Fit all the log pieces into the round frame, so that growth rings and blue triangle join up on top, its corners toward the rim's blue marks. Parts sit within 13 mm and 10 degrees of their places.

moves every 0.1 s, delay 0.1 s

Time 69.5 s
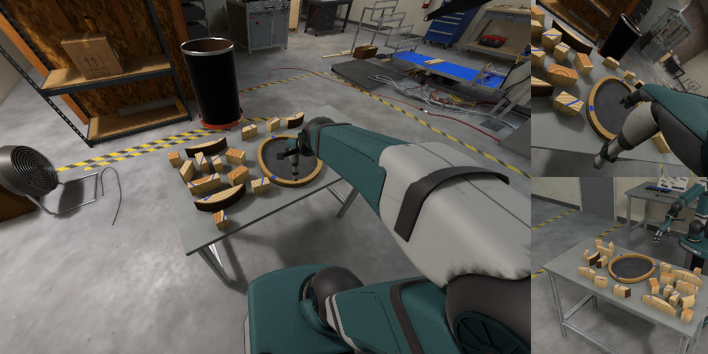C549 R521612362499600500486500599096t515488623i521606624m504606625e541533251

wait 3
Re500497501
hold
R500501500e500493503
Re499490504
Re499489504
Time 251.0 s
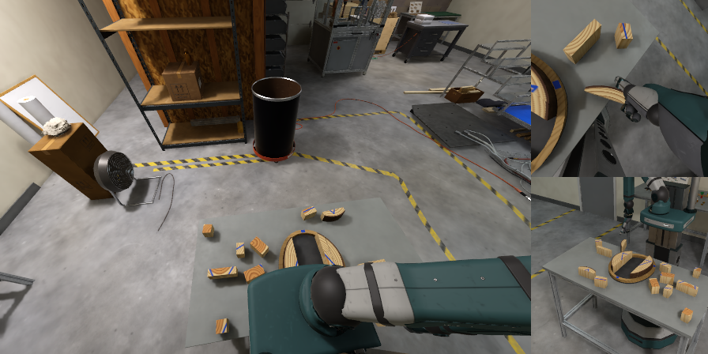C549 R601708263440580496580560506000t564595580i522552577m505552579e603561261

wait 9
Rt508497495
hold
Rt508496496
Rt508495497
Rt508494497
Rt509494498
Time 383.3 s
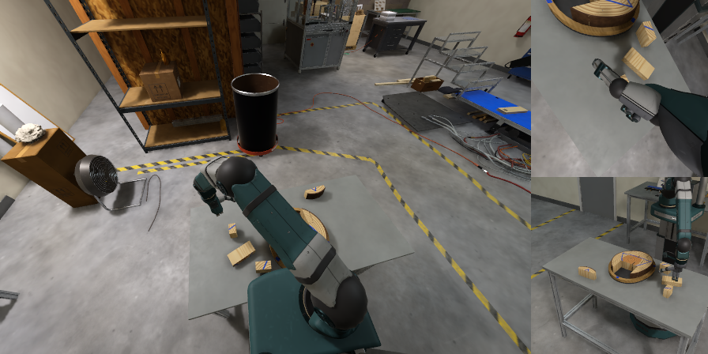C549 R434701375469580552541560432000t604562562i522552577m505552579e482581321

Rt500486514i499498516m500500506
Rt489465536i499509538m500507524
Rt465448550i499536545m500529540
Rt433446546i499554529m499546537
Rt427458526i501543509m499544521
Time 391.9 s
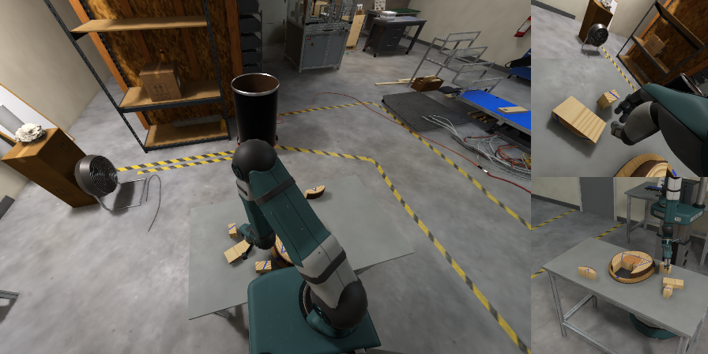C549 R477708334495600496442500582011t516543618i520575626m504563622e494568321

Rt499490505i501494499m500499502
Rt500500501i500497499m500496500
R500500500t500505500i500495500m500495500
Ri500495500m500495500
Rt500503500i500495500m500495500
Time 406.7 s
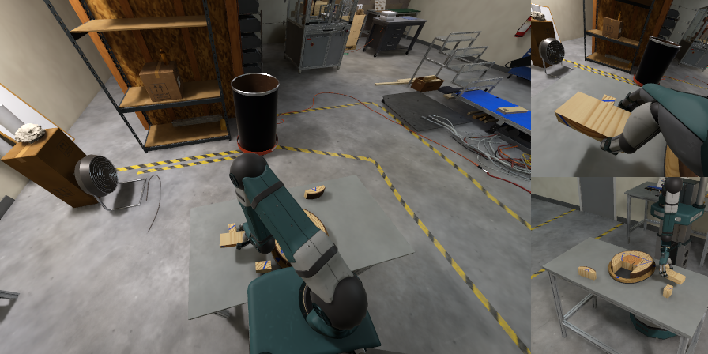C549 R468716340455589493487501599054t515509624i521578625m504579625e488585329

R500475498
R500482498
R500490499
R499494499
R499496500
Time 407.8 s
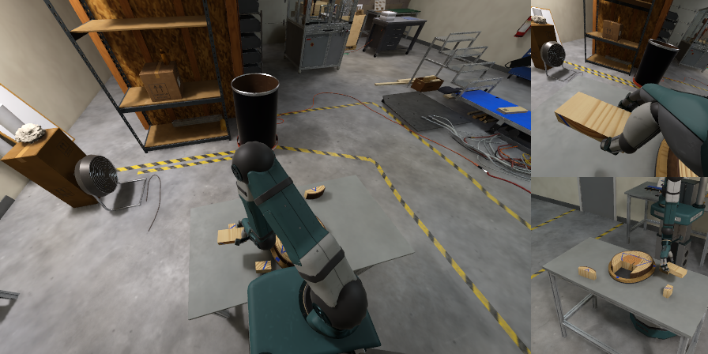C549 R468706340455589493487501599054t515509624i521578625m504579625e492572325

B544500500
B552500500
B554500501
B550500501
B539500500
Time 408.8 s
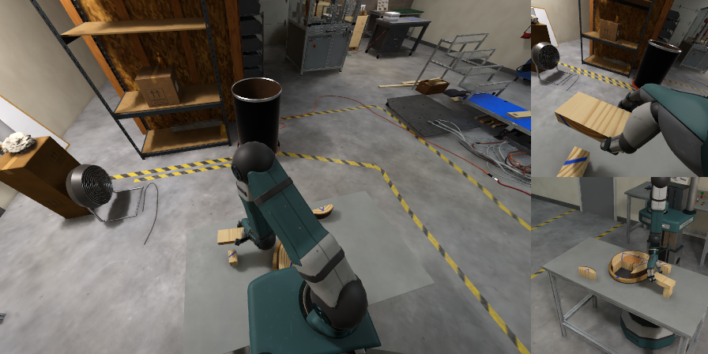C549 R468706340455589493487502599054t515509624i521578625m504579625e492572324

R500500501
hold
hold
hold
hold
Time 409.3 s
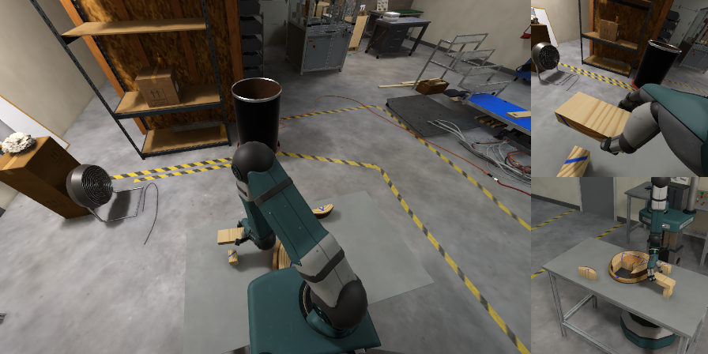C549 R468706340455589493487502599054t515509624i521578625m504579625e492572324

R505499503499501499500
R510499506498502497500
R518499510496504495500
R525498515494506493500
R531497519492507491500
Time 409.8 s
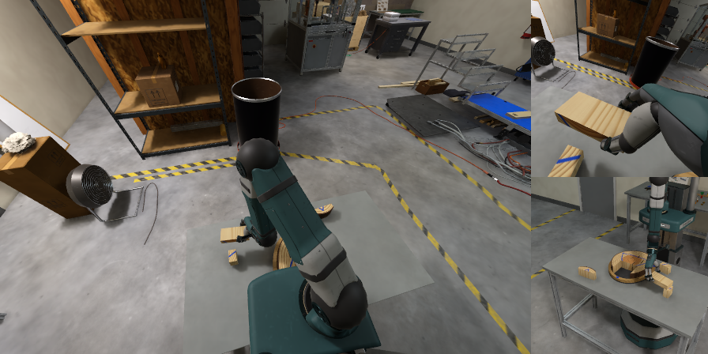C549 R473705342458590491491505599054t515509624i521578625m504579625e496570325

R536496521491507491500
R539496521490508491500
R541497520489508491500
R541497518488507492500
R542497515488507493500
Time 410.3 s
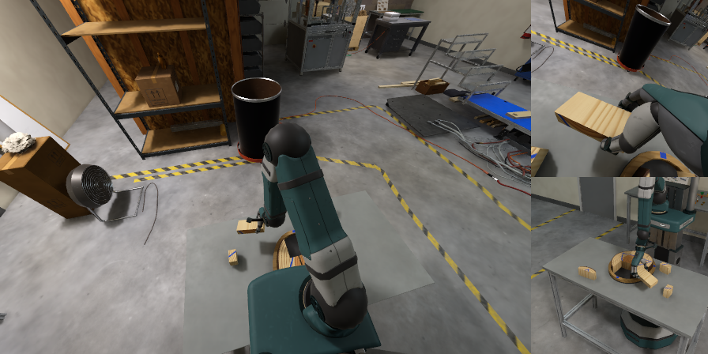C549 R492704352471594480507523597054t515509624i521578625m504579625e512562327

R543497513488507494500
R544498512487507495500
R544498510487507496500
R544498507487507496500t503531495i499480496m501488497
R544498505486506497500
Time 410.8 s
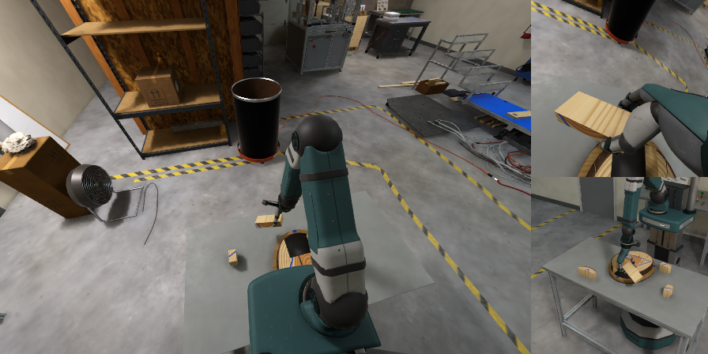C549 R514703358477590462523543587054t515509624i521578625m504579625e527559329

R544498503486506498500
R543499501487507499500
R542501498487507500500
R541501496486506501500
R541501495486507502500
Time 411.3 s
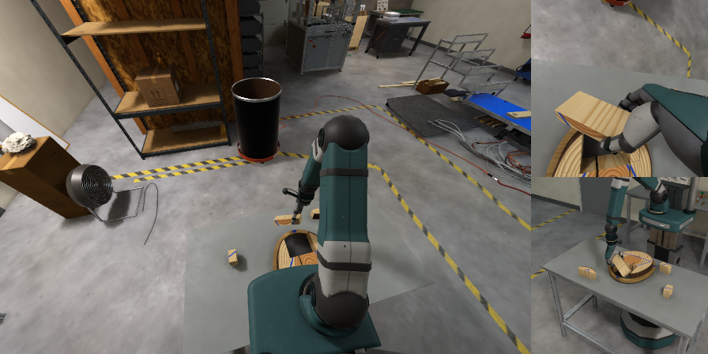C549 R537702359474578443535562570054t516509625i521578625m505578625e542561333

R540502493487507503500
R538502491487506504500
R538501490487506505500
R537502489487507506500t500531495m500489497
R536502487488507507500
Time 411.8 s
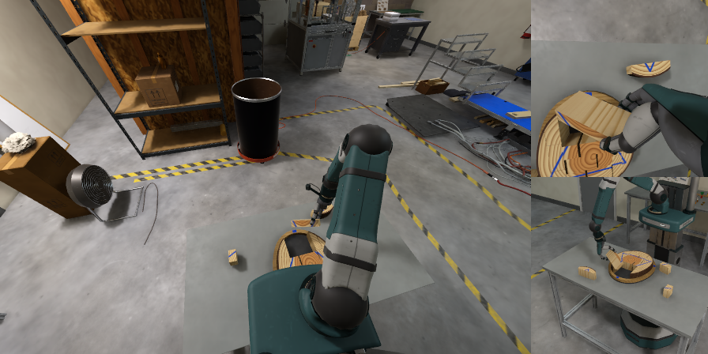C549 R559702354461560430537580547054t516509625i521578625m505578625e559569335

R536502486488507507500
R535502484489507508500
R534502481489507509500
R533502479490507510500
R532502478490508511500
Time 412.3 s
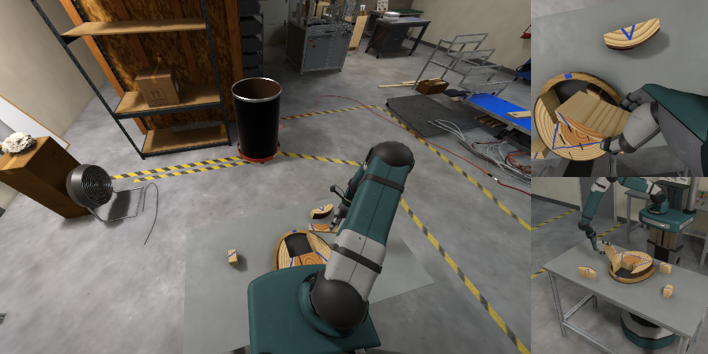C549 R579702345444536426530593523054t516509625i521578625m504578625e578581334

R531502476491508511500
R530503475492508512500
R529503473492508512500
R527502471494509512500
R524502469496510509500
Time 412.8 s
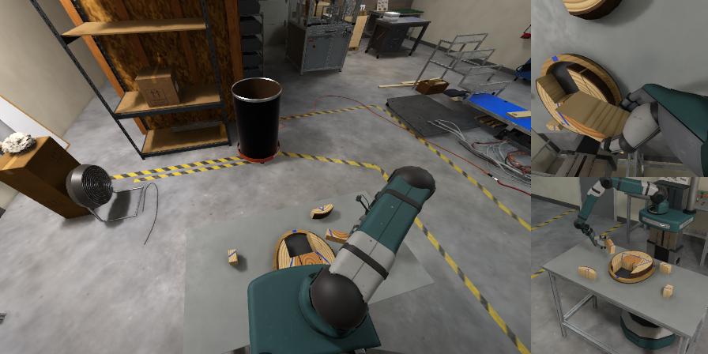C549 R596702332427510432511599504054t516509625i521578625m504578625e596596326

R522503467497511507500
R519503466498512504500
R517503465499512502500
R514503464500512500500
R512504463500513500500
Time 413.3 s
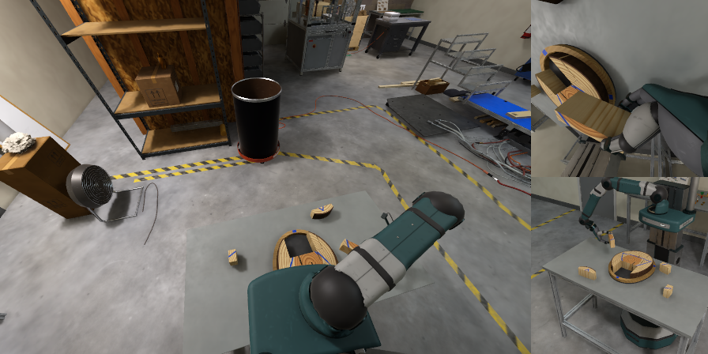C549 R608704314414498449499600498054t516509625i521578625m504578625e610603311

R510504463500513500500
R507505462500513500500
R505505462500513500500
R502505461500513500500
R500506461500513500500
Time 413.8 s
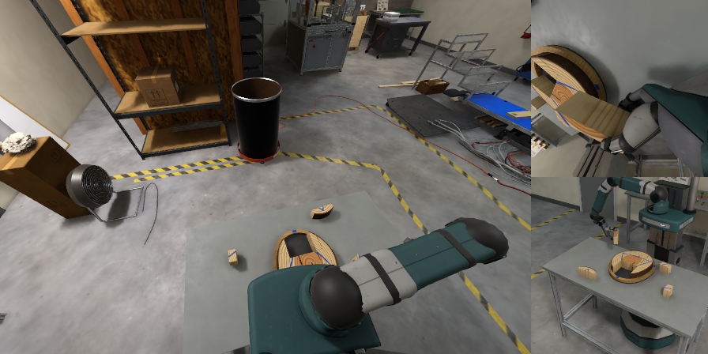C549 R613706293404498473499600498054t516509625i521578625m504578625e619602291

R498506462500513500500
R497505467500512499500
R497504472500510500500
R498503481500507500500
R499501490500504500500
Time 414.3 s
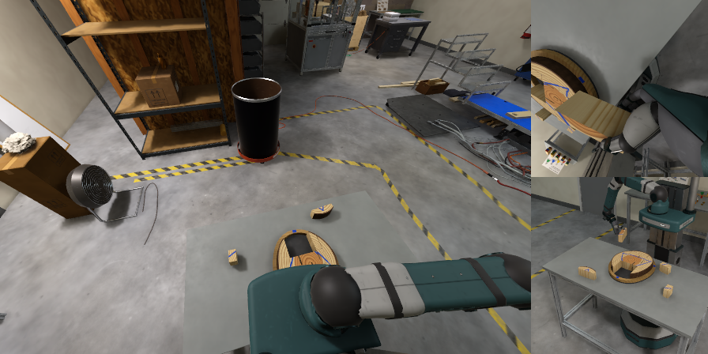C549 R612709275400499496499600499054t516509625i521578625m504578625e622603271

R499500496
R499500498500501500500
hold
R500500500
hold
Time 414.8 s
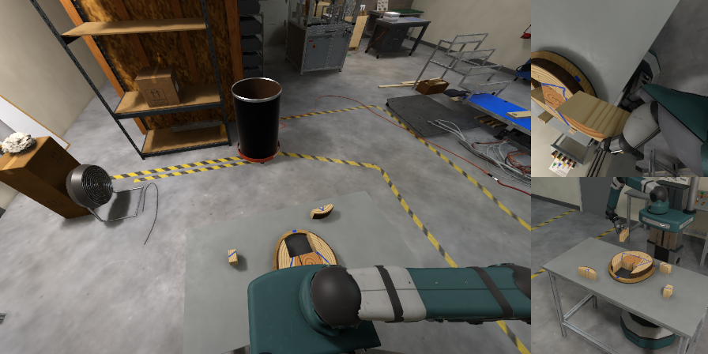C549 R612710272400499501499600498054t516509625i521578625m504578625e622603268

hold
R500504500
R500509499
R500517499t500531495
R500523499
R500526499
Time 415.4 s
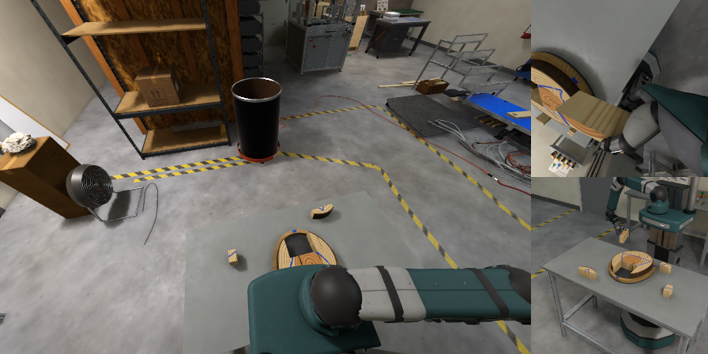C549 R612714271400499501499600499054t515509625i521578625m504578625e623607267

R500527499
R500527499
R499526499
R499524499
R500521500
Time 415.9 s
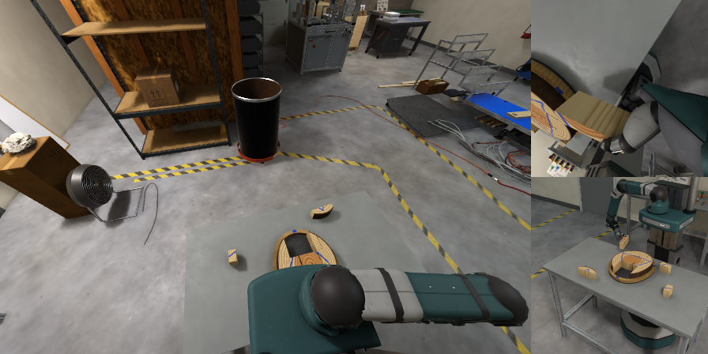C549 R612728271400498501498600499054t515509624i521578625m504578625e623621267

R500517500
R500512500
R499507499
R500504499
R500502500
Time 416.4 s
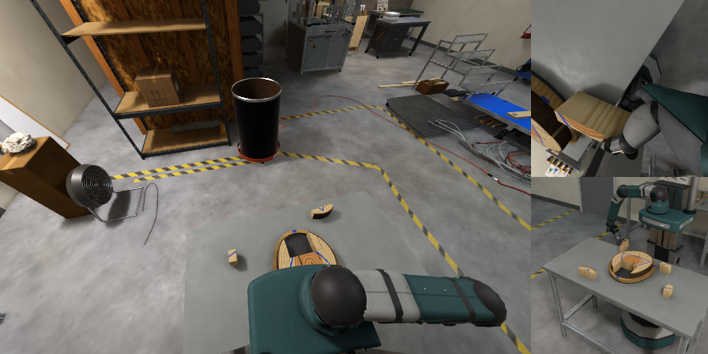C549 R612737271400498501498600499054t515509624i521578625m504578625e623630267

hold
hold
hold
R500500499t501516499i500490499m500494499
Rt500499500i500499500m500499500
R500500500500500500500t500498500i500502500m500502500
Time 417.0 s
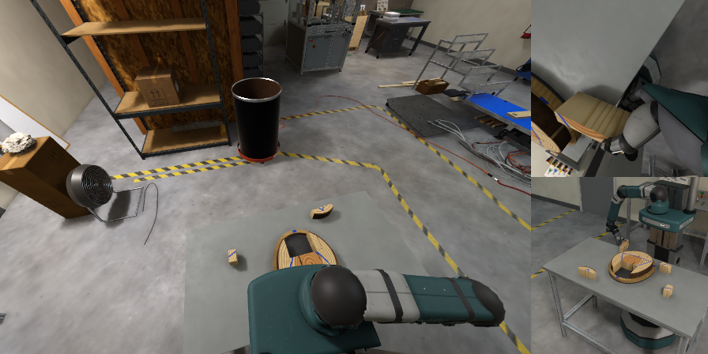C549 R612737271400499501499600499054t514509625i521578625m504578625e622630267

Rt500496500i500504500m500504500
Rt500492500i500513500m500512500
Rt500487500i500517500m500516500
Rt501493500i500513500
Rt501499500i500505500m500506500
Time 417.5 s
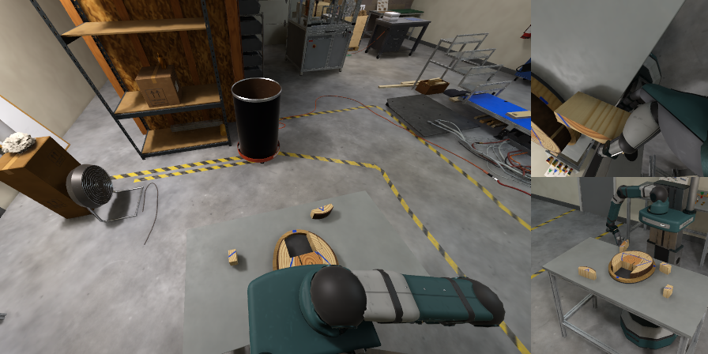C549 R612737271400499501499600499077t514499625i521591626m504590626e622631267

hold
hold
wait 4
R502500500
R506500499
R511500499
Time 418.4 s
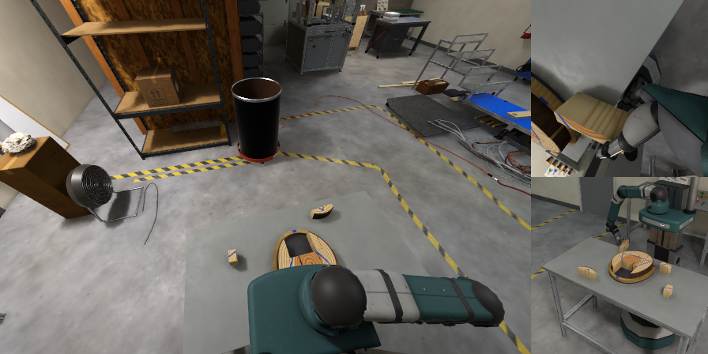C549 R612737271400499501499600499083t515498625i521596626m504596626e622631267

R515500500
R517500500
R517499500
R516494499
R513487499
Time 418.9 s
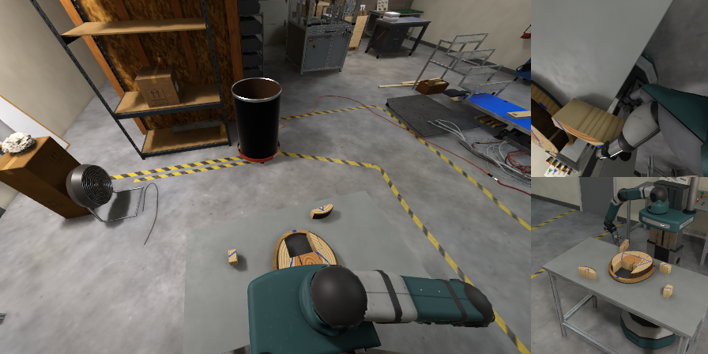C549 R621737271400499501499600499083t515498625i521596626m504596626e621636267

R509475500
R504464500
R502457500
R500455500500500499500
R496459500500500496500
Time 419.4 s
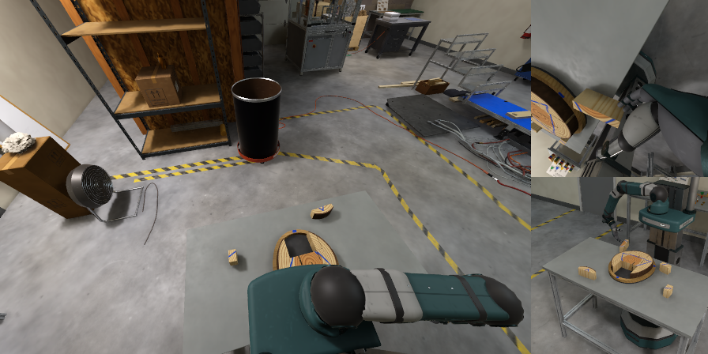C549 R624720271400499501499600499083t515498625i521596626m504596626e623622267

R490465500501499491500
R479476499502498482500
R470487499503496473500
R466494499504495468500
R465497499503494465500
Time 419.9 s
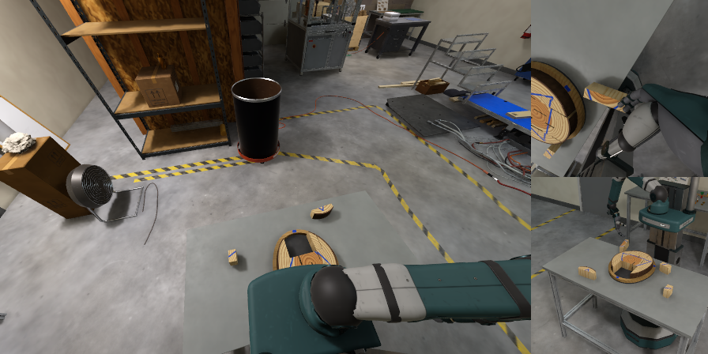C549 R614708270405532498532595503083t515497625i521596626m504596626e618587267

R467498499502493465500
R471498499501494467500
R478498500500495475500
R486498500500497484500
R494499500500499492500
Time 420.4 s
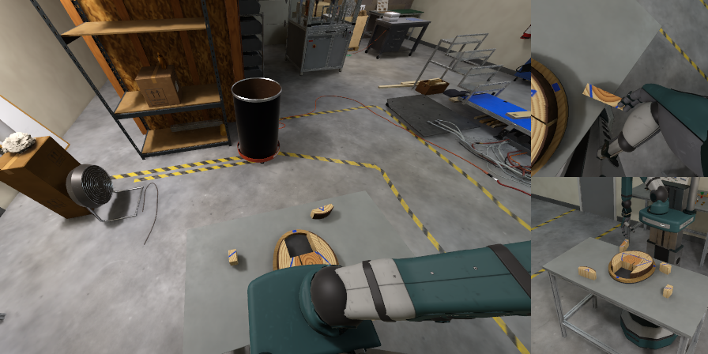C549 R601708270437577491576564512083t515497625i521596626m504596626e604562267

hold
hold
hold
Rt505503500i500503499m500501500
Rt532522500i501515495m500510500
Rt554548487i503529488m500526497
